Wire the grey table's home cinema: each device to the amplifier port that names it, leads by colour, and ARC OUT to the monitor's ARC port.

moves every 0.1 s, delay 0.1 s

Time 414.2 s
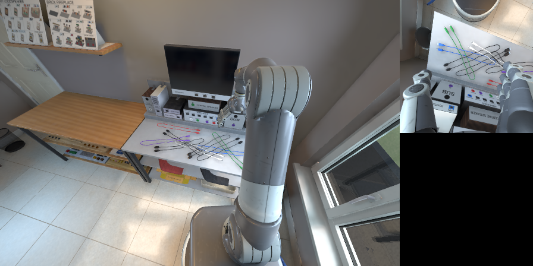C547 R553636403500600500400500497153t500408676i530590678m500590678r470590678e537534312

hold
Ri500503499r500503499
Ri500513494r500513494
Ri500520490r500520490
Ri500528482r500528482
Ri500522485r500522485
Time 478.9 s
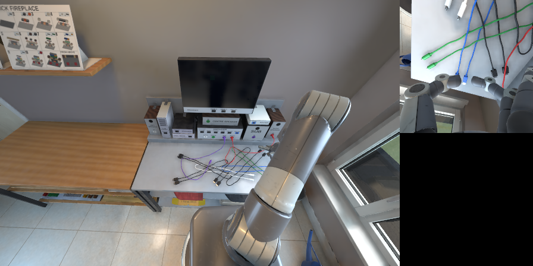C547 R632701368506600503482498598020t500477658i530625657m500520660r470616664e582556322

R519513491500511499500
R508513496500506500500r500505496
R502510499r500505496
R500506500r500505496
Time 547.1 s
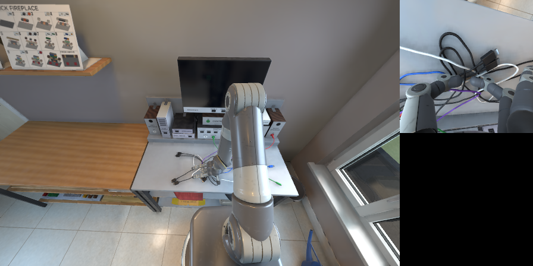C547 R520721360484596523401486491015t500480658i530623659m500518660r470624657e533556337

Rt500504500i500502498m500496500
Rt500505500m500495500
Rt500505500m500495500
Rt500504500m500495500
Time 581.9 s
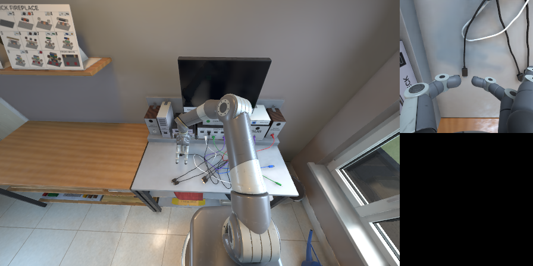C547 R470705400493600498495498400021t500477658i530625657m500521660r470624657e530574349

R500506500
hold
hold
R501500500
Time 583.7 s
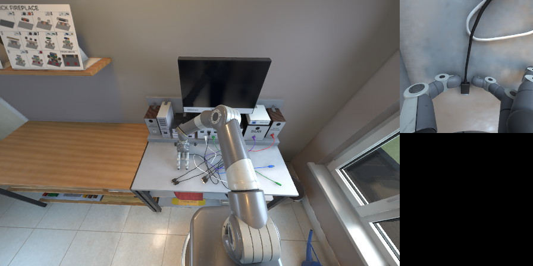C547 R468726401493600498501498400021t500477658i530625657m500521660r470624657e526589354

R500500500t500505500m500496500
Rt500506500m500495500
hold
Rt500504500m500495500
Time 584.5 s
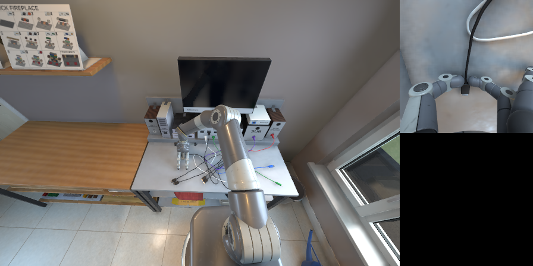C547 R468726401493600498501498400005t500484658i530625657m500512660r470624657e526589354

Rt500504500m500495500
Rt500504500
Rt500502498m500495497r500499501
Rt500503497i500498502m500494496r500496503
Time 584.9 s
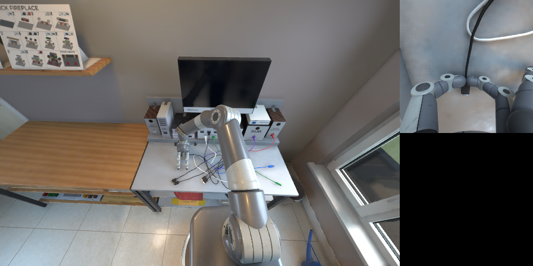C547 R468726401493600498501498400000t500487659i530625657m500509661r470624657e526589354

Rt500504497i500497503r500495504
Rt500504498i500496503m500494497r500495504
Ri500497503r500496503
Rr500496503
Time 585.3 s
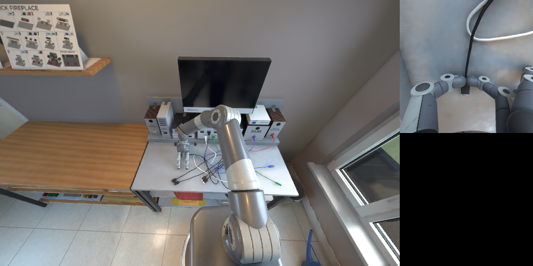C547 R468726401493600498501498400000t500487658i530621661m500509660r470618662e526589354

Ri500496503
Ri500498502
hold
R500499500i500498501
R500494500i500500499
R500488500
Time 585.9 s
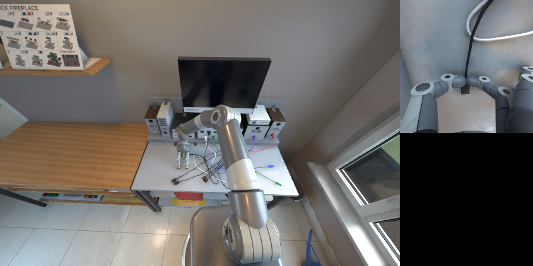C547 R468725401493600498501498400000t500487658i530617663m500509660r470616663e526588354

R500480500500502500500i500499501
R501473500500506500500
R502467501500517500500
R503465501500527499500
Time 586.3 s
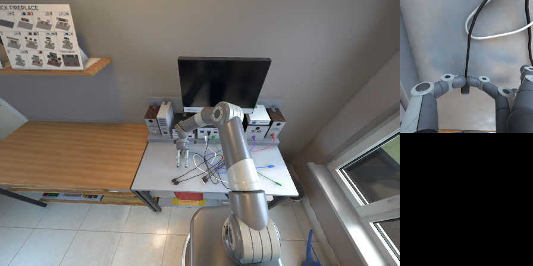C547 R468715401493600499493499400000t500487658i530617663m500509660r470616663e528579351

R504468502500531499500
R505474502500532499500
R508482504499532499500
R510488505499533500500
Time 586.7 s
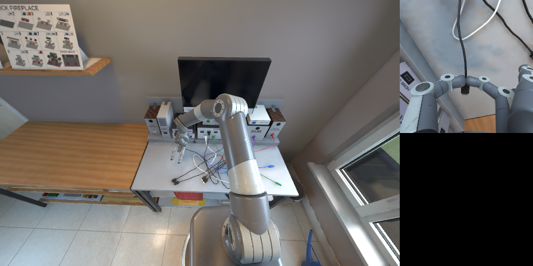C547 R470702402494600503448499415000t500487658i530616664m500509660r470616663e525569345

R511494508500533500500
R511499509500532499500
R510505511499532499500
R510509513500532499500
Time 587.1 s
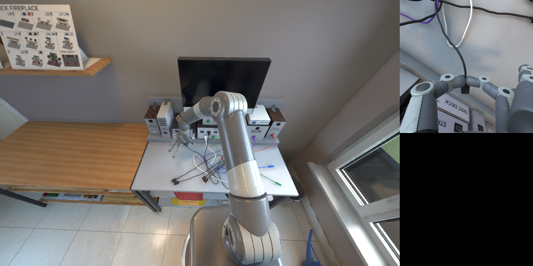C547 R476701407497600504410499457000t500487658i530616664m500509660r470616664e522567344

R509511514500530499500
R507510516500528499500
R505508516500521500500
R503506515500513500500
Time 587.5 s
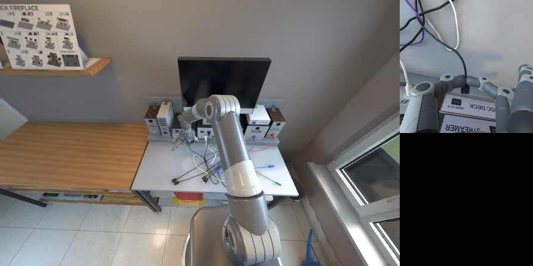C547 R479705413500600504400500494000t500487658i530616664m500509660r470616664e518572346

R501504513500506500500
R500504510
R501502506
R501500502501500500500
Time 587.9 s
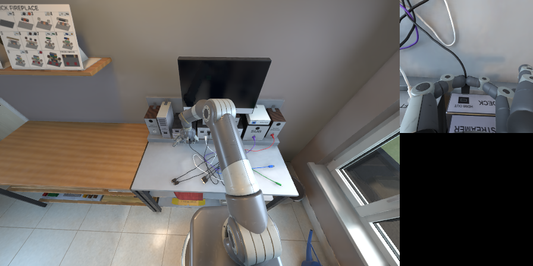C547 R480707418500600504400500503000t500487658i530616664m500509660r470616664e518576348

hold
hold
hold
R501500506503501501500
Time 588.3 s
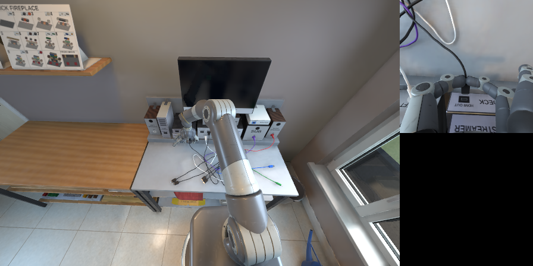C547 R480707418500600505400500503000t500487658i530616664m500509660r470616664e517576348

R502500511505501501500
R502501510504500501500
R501502507503500500500
R500503506
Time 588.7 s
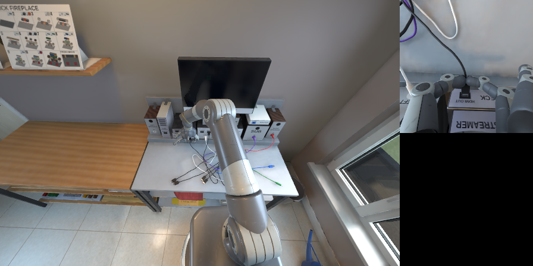C547 R480707422499599510400499504000t500487658i530616664m500509660r470616664e517576348

R500503505
R501501505
R501499507
hold
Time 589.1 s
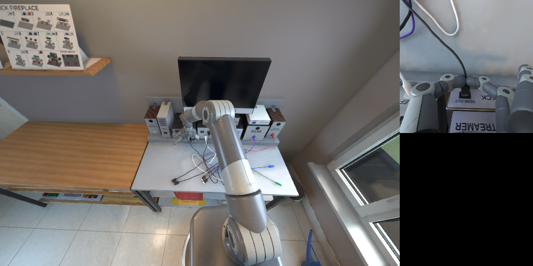C547 R480709423499599511400499504000t500487658i530616664m500509661r470616664e517578349

R501498506i500499500m500493496r500498501
hold
Rt500505497i500497502m500491495r500497502
Ri500497502r500497503
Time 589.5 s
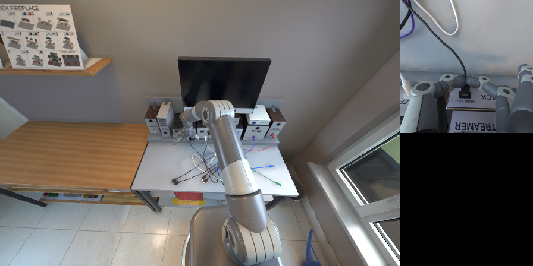C546 R480709424499599511400499504000t500487658i530614665m500509661r470614665e517578349

R501497509t500506496i500495503m500490494r500497503
R502496513i500494504m500489494r500495504
R503496516t500507496i500493504m500488493r500494504
R504496520i500494504r500494504
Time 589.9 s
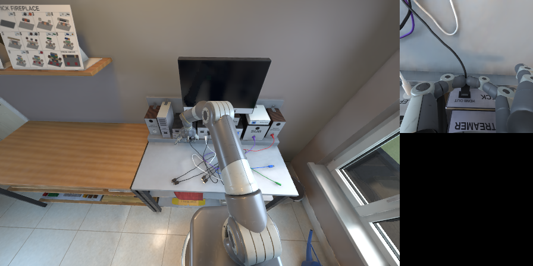C546 R480709424499600510400499504000t500487658i530608669m500509660r470610669e517579350

R504495523i500492504m500487493r500494504
R504495526i500493504m500488493r500494504
R504494526i500492504
R505494526i500494503
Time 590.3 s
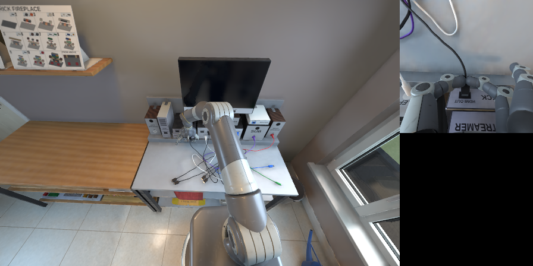C546 R480709425500600509400499505000t500487658i530600674m500509661r470603673e517580351

hold
hold
R504495520t500509495i500501500m500486491r500501499
R503496514t500511493i500505498m500482488r500504497
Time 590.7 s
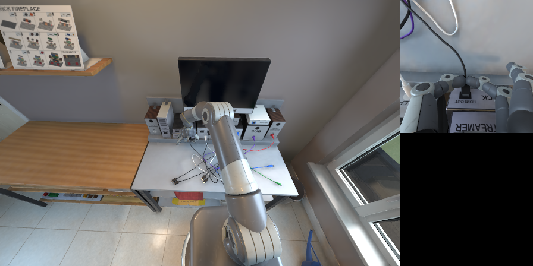C546 R480709425499599510400499505000t500487658i530596675m500509661r470602674e517579350

R501497507t500512493i500507497r500505497
R500498500i500507496m500481487r500503498
R500498495t500512492i500506497m500480487
R500498490t500513492m500479486r500501499
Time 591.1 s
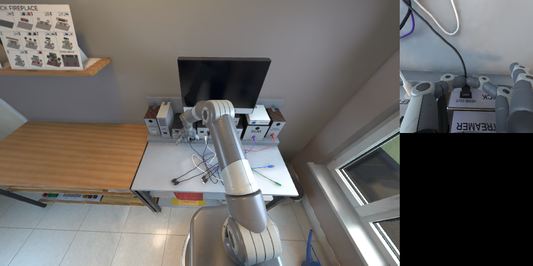C547 R480709422499599512400499504000t500488658i530604672m500509661r470606671e517576348

R498497488r500500499
R498496489i500497502r500497501
R500497494499500500500t500511493i500495503m500482488r500494503
Ri500494503r500493504
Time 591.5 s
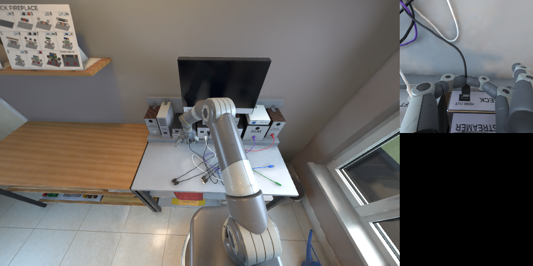C547 R480707418499599511400499504000t500488658i530604672m500509661r470603672e517573346

Rr500493504
R501500500i500496502r500494503
R501500500i500496502
hold
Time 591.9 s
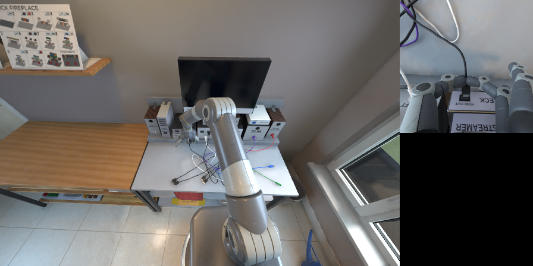C547 R480707418499599511400499504000t500488658i530599675m500509661r470596676e517573346

hold
Ri500497501r500499501
R501500504498500500500
R502501509495500499500
R503502511494500499500
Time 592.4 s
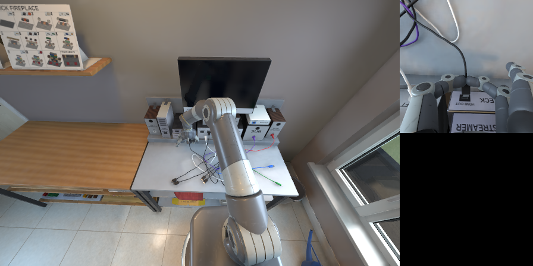C547 R480707420500600508400499504000t500488658i530595676m500509661r470595676e517576348

R502503508496500500500
R500503506
R499502505
R500502505
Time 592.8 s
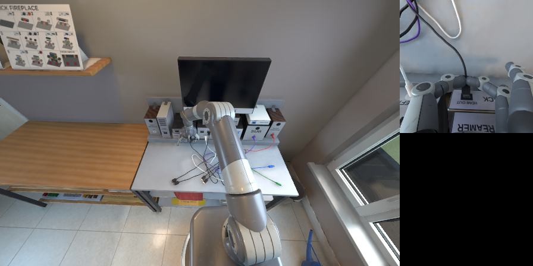C547 R481709423500600503400500504000t500488658i530594676m500509661r470595677e518581350

R500501505
R500499506t500512493m500480487
Rt500514491m500477484
Rt500516489m500474481
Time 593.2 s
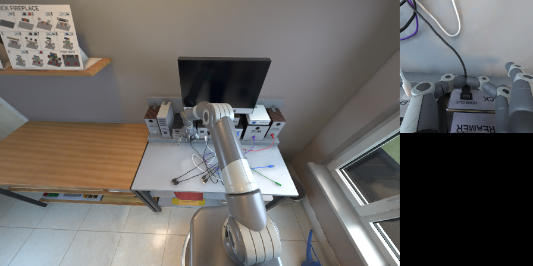C546 R481709424500600503400500504000t500488658i530594676m500509661r470595677e518582351

Rt500518487m500471477
Rt500520485m500468474
R500497506t500519487m500470477
R499495508t500516489i500499500m500474481r500499500
R500494511t500513492m500479486
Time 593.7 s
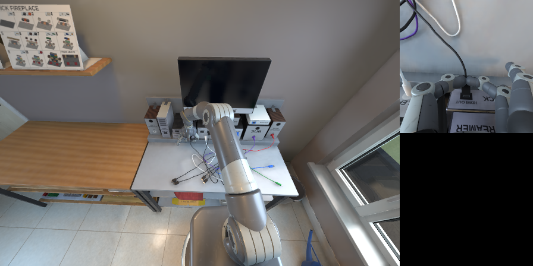C546 R481709424500600503400500504000t500488658i530594676m500509661r470595677e517583351

R501495515t500512493m500481488
R502496518t500511494m500483489
R503496520502499500500t500510494i500501500m500484490
R503496521t500509494m500485490
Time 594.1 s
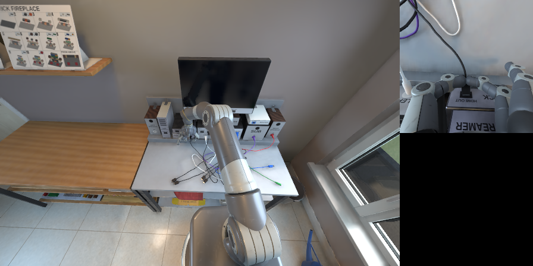C546 R481709426500600502400500504000t500487659i530593676m500509662r470594677e517585352

Rt500509495m500486491
hold
Rt500508495m500487492
R503497519
hold
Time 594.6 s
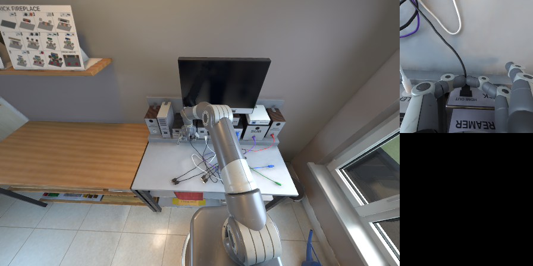C546 R481709427500600502400500504000t500487659i530594676m500509662r470594677e517585353

R503497519m500488492
R503496520
R503494523
R502493524t500508496m500488493
R503493524
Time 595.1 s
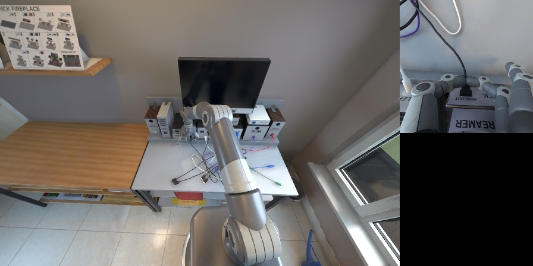C546 R480708427500600502400500504000t500487659i530594676m500509661r470593677e517585353

R503494524
hold
hold
hold
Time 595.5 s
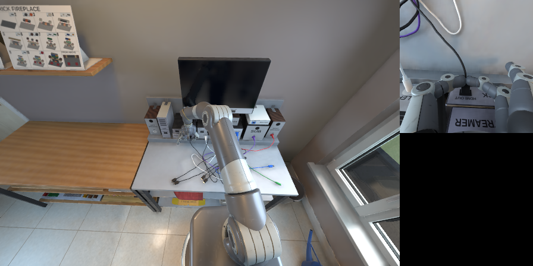C546 R480708427500600502400500504000t500487659i530594676m500509661r470593677e517585353

R502496518501500500500t500507496i500503499m500490494r500505498
R501497512t500501497i500515492m500497496r500512494
R501499506500500500500t500496499i500521488m500505498r500526485
R501500502t500494499i500520487m500508499r500520488
R501499502t500493500i500516489m500509500r500516489
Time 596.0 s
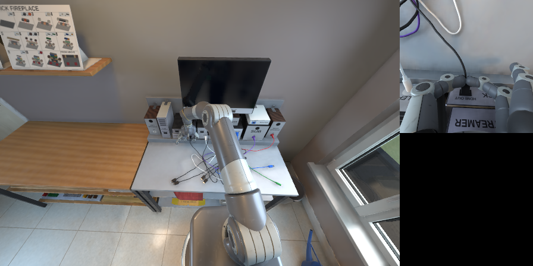C546 R480708426501600503400501504001t500486657i530610668m500510660r470609669e517583351

R501498501t500493501i500512490m500508501r500511491
R499491497m500505500r500511491
R498481490499499501500t500496500i500503497m500504500r500512489
R501477478499492500500i500503497m500502500r500507494
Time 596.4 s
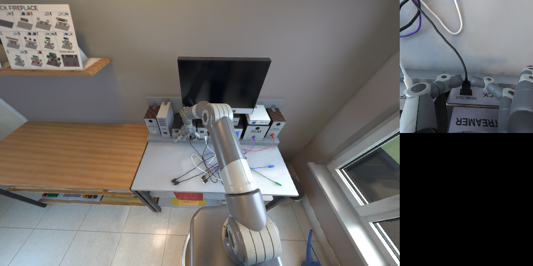C547 R480706424501600503400500503017t500479658i530621660m500519660r470623658e518579349

R505479469500483500500i500503497r500501499
R510485465500475500500i500503497r500498502
R515491464500469500500r500497503
R517496465500467501500i500503497
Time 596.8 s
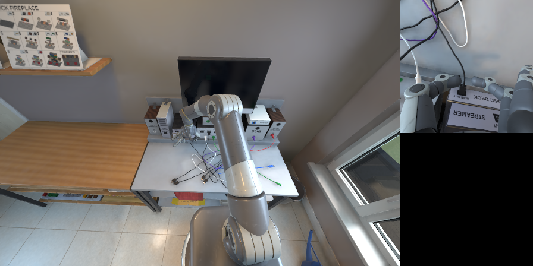C547 R483698411500600503404500473020t500477657i530620661m500521660r470626655e525565343

R517497466500466501500
R517498467500466500500i500503497
R518499469499467500500i500503497
R518501470499467501500i500503497
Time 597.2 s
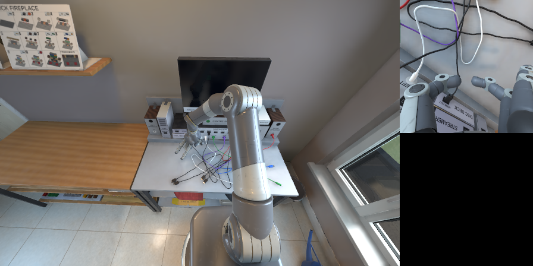C547 R490696396497600503431500428020t500477658i530618663m500521660r470625657e536556338

R519501470499467501500i500503497
R519501470500467501500
R518502470500467501500i500505496
R519504471499467500500i500506495
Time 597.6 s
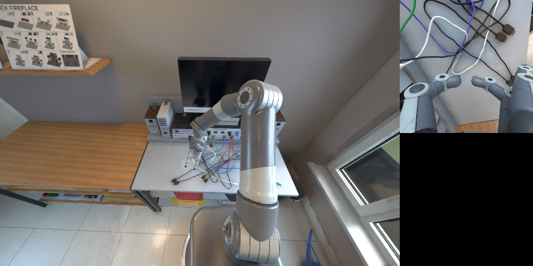C547 R498697382495600501476500403020t500477658i530615665m500521660r470625657e547552333

R519504471499466500500
R519505470499466501500i500505496
R519506471499467501500i500505496
R519507473499468500500i500505496
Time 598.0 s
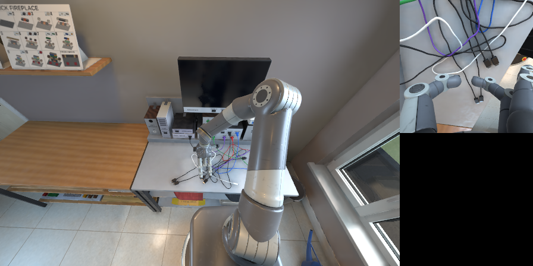C547 R507699369494600498528499404020t500477658i530620661m500521660r470625657e556551330

R517509475499470500500i500503497
R511511482499477500500e516508503
R506512491499485500500e517514508
R503512497499492500500e510513509
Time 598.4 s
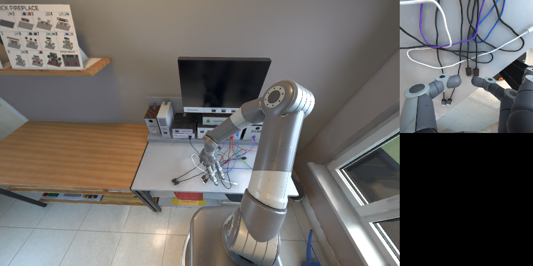C547 R513703359495600495564499423020t500477658i530624658m500521660r470625657e563554331

R500510499e502509507
R500506500
hold
hold
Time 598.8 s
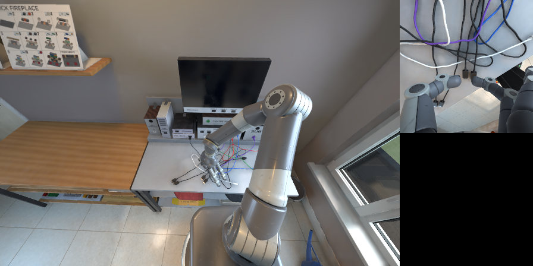C547 R513707359496600494567498426020t500477658i530624657m500521660r470625657e564557333

hold
hold
R498509499502499498500t500501500m500497499
R497520497504499496500t500505498i500496504m500491496r500496503
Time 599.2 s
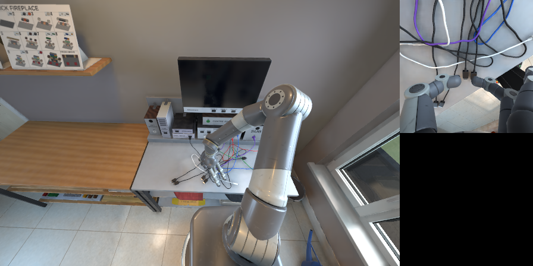C547 R513708359497600495568499426020t500477658i530624657m500520660r470625657e561557334

R495526496505498495500t500502499i500500501m500496498r500499501
R495527496505498494500t500507497i500495504m500490495r500495504
R497524496503499496500t500500501i500502498m500504502r500502498
R499519498502499498500i500503497m500504503
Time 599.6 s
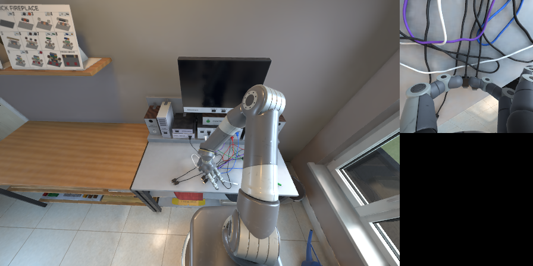C547 R511720357504600501569498428007t500482656i530619662m500512656r470621660e547561341

R501514500i500505496
R500509500t500498501i500505496
R500504500
hold
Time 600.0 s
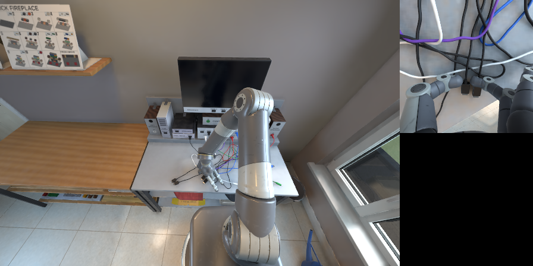C547 R511725357504600502570498428015t500480658i530623658m500518660r470624657e544564343

R500500500
Rt500505500m500496500
Rt500506500m500495500
Rm500495500
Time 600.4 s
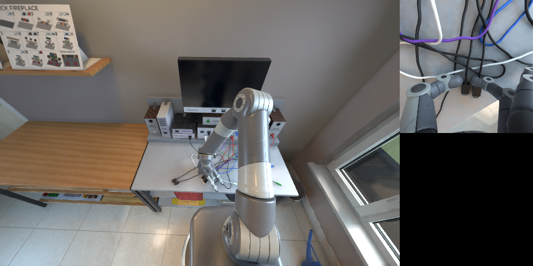C547 R511725357505600502570498428010t500482658i530623658m500515660r470624657e544564343

Rt500504500m500495500
Rt500503500m500495500
Rt500503500m500495500
Rt500504500m500495500
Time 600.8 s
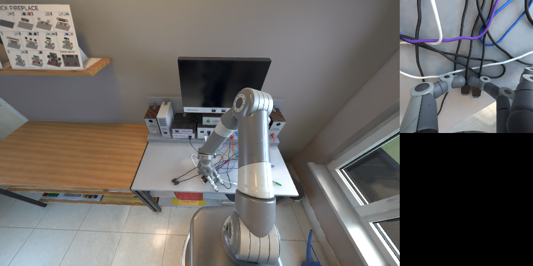C547 R511725357505600502570498428000t500486658i530623658m500510660r470624657e544564343

Rt500504500m500495500
Rt500502498i500501499m500495497r500499501
Rt500508495i500498502m500487492r500495504
Rt500512492i500494505m500480486r500493506
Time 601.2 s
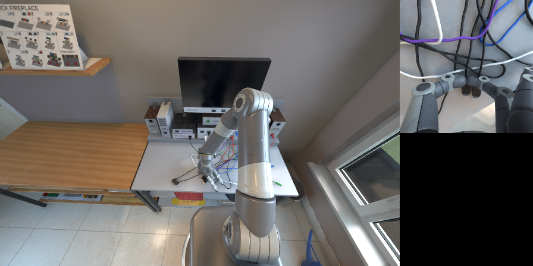C547 R511725357505600502570498428000t500487658i530622659m500509661r470623658e544564343

Rt500514491i500491507m500478485r500492506
Ri500491507r500492506
Ri500493505r500492506
Ri500497502r500492505
